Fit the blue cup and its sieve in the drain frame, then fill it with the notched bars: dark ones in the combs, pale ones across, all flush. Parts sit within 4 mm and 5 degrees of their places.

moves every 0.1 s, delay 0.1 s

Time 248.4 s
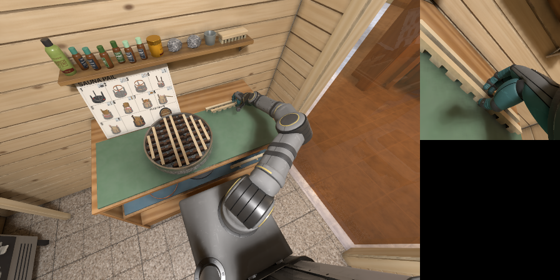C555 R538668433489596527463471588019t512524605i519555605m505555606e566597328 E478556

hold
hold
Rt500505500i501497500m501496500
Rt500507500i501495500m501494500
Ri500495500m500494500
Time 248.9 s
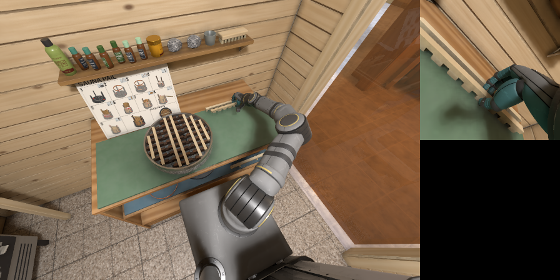C555 R538669433489596527463471588015t512526605i520554605m505553606e566598329 E478556

Rt500505500i500494500
Rt501505498i499498499m500497498
Rt501512496i499496498m500494497
Rt502518493i498494497m499492496
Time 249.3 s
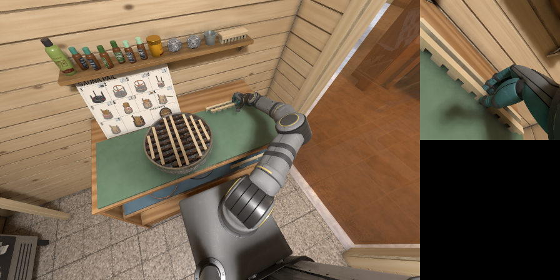C555 R538669433489596527463471588010t512528605i520551606m506550606e566598329 E478556

Rt502519493i499492497m499492496
Rm499491496
hold
hold
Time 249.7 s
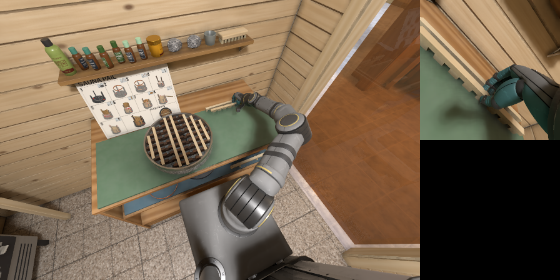C555 R538669433489596527463471588008t513530605i520550605m505550605e566598329 E478556

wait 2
R500499500
R500498500
R500494500
R500489499
R499477499
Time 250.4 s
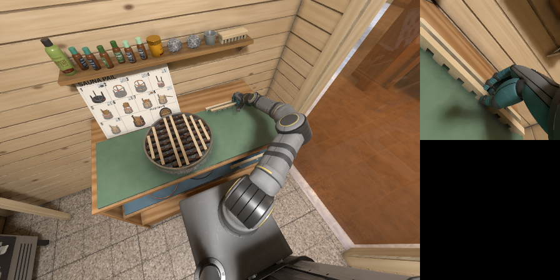C555 R538669433489596527463471588008t513529605i520550605m505550605e566598328 E478556

R496466497500498500500
R484457489500493500500
R471455478499488500500
R454462466498481500500
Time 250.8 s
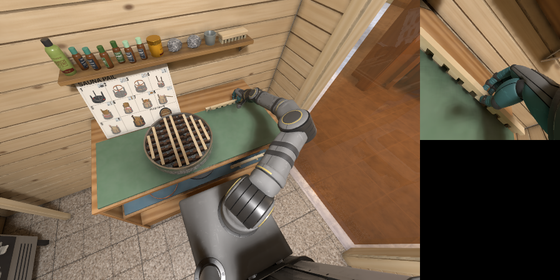C555 R537660432489596527462471588008t513529605i520550605m505550605e566592327 E478556

R443473458498476499500e508482485
R435484452497471499500
R431492449497467499500
R429496448497464498500t501517494m500492497
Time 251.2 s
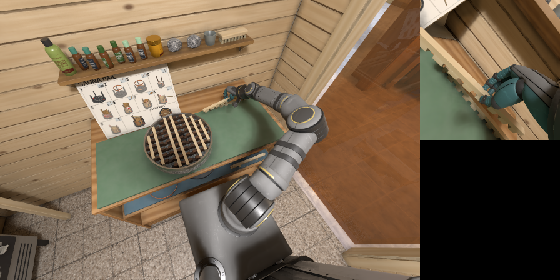C555 R522650421484596522443473578008t513529605i520550605m505550605e568584322 E478556

R428498448497462498500
R428499448498461498500
R428500448498460498500
R428500447498459498500
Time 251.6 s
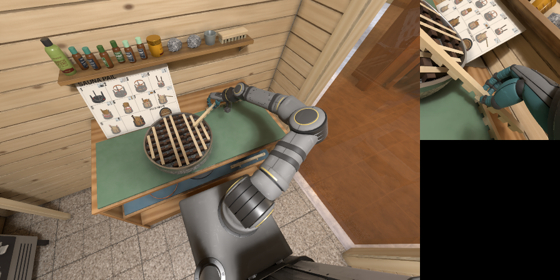C555 R500649405480597513418476552008t512529605i520550605m506550606e568585323 E478556

R428500447498460497500
R428500447498461497500
R428500448499462497500e465511526
R429500449499464497500
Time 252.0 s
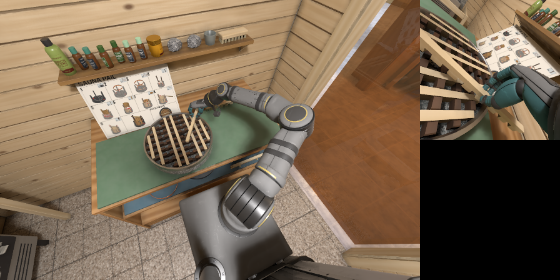C555 R479649388480598502403480514008t512529605i520550605m506550606e562588329 E478556

R432500450499468498500
R439500454499473498500
R446502459500478498500
R456503467500483499500
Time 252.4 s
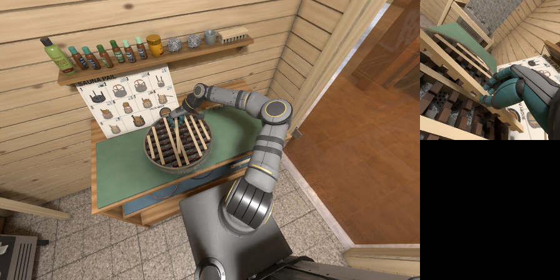C555 R458649373483598495404483479008t512529605i520550605m506550606e550590336 E478556

R464504473500487499500
R476505482500492500500
R486505489500495500500
R494504495
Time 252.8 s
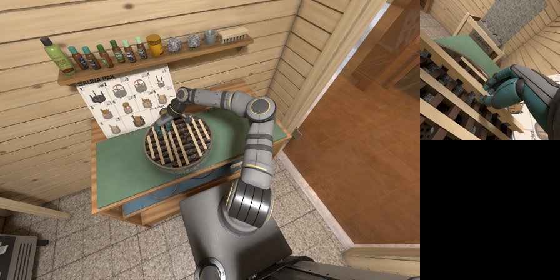C555 R446651363486599493408484464008t512529605i520550605m506550606e540591339 E478556

hold
hold
R500500500
hold
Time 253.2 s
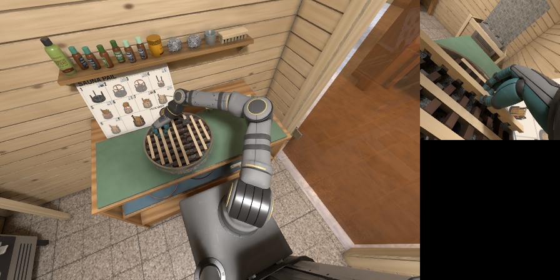C555 R444652362486599492409484462008t512529605i520550605m506550606e539592340 E478556

hold
R501501499501501499500
R502502498503502499500
R502505498
R501507499502502499500
R501509499
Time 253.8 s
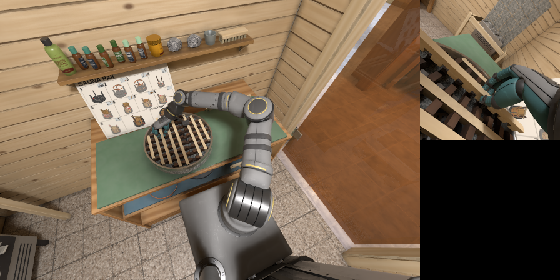C555 R444652361487599494408486463008t512529605i520550605m506550606e540591339 E478556

R500510500
R500510500
R500509500
R500507500
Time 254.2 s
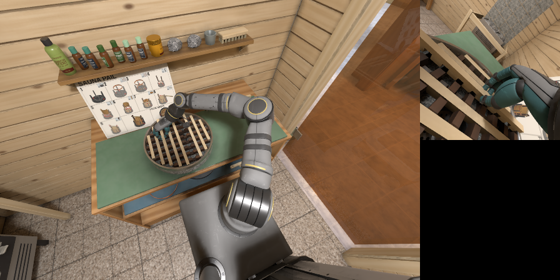C555 R444656361487599495408486464008t512529605i520550605m506550606e539592340 E478556

R501506500
hold
hold
hold
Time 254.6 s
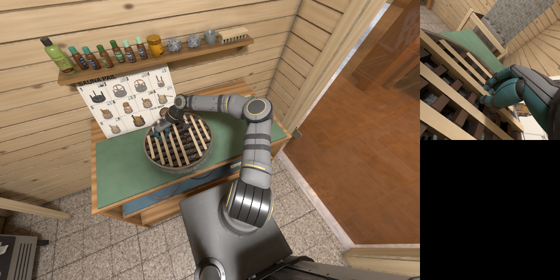C555 R444657361487599495408486464008t512529605i520550605m506550606e539593340 E478556

hold
hold
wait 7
Rt502518493i498493498m499491496
Rt501511497i499496499m499495498
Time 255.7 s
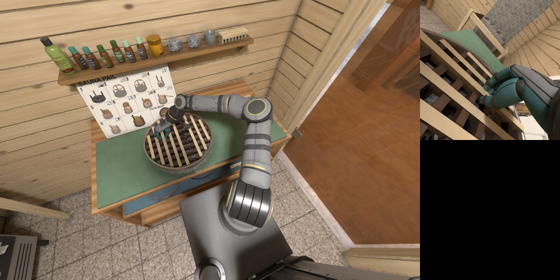C555 R444658361487599495408486464008t512529605i520550605m506550606e539593340 E478556

Rt500502500i500499500m500499500
Rt500499500i500501500m500501500
Rt500499500i500502500m500502500
Rt500499500i500503500m500502500
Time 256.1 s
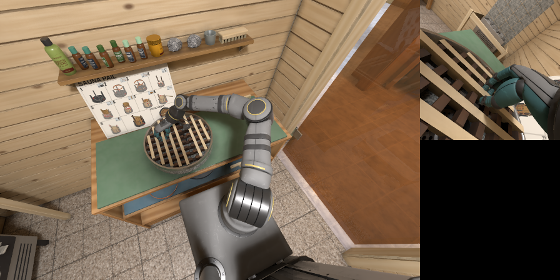C555 R444658361487599495408486464011t512527605i520550605m506551606e539593340 E478556

Rt500498500i500503500m500503500
Rt500495499i500505500m500504500
Rt501496499i500503500
Ri500501500
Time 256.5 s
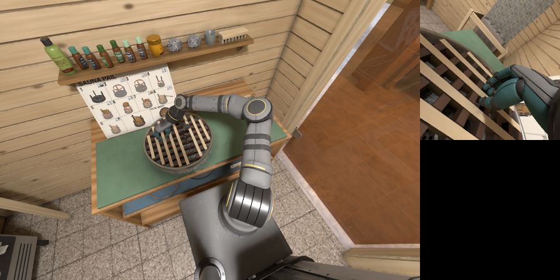C555 R444658361487599495408486464016t512525605i520554605m506554606e539593340 E478556

Rt501500500m500500499
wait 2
R500498500
R500497500
R500495500
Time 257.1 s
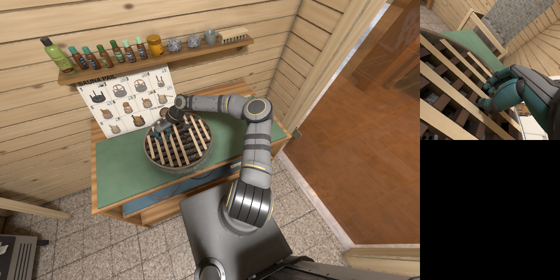C555 R444658361487599495408486464019t513523605i520555605m506555605e539593340 E478556

R500493500
R500491501
R500490500
R500491501
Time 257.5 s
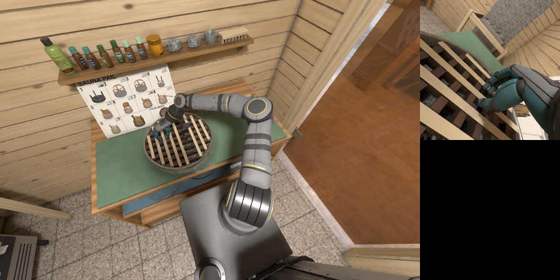C555 R444656361487599495408486464019t513524605i520555605m506555605e539592340 E478556

hold
hold
hold
hold
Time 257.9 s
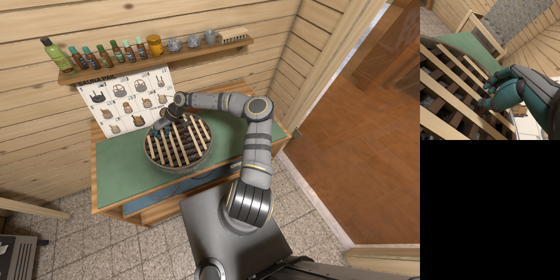C555 R444654361487599495408486464019t513524605i520555605m506555605e539591339 E478556

R505497504500501500500
R512495509500504500500
R525494522500509500500e519498495
R538494534500515500500e528497491
R552496547500523500500e535495487
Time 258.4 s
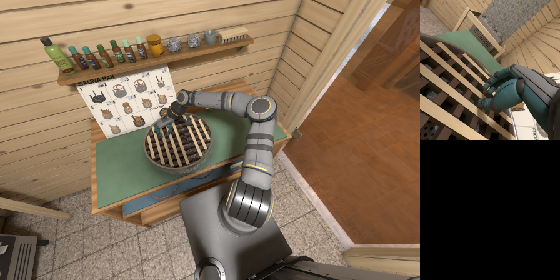C555 R448653365487599496406486468019t513524605i520555605m506555605e542590339 E478556

R562497555500530500500e538492483
R568498560500536500500e537489481
R571499562500540500500
R571500562500542500500
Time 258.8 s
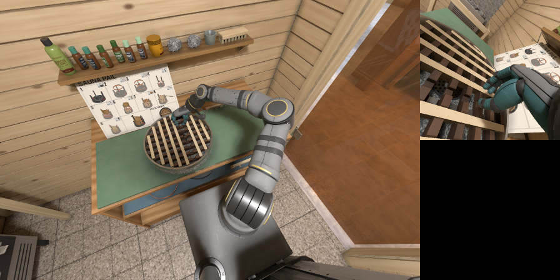C555 R466652382486599500401486499019t513524605i520555605m506555605e552589334 E478556

R570500562500543500500
R569500561500543500500
R569499562501544500500
R569499562501543499500
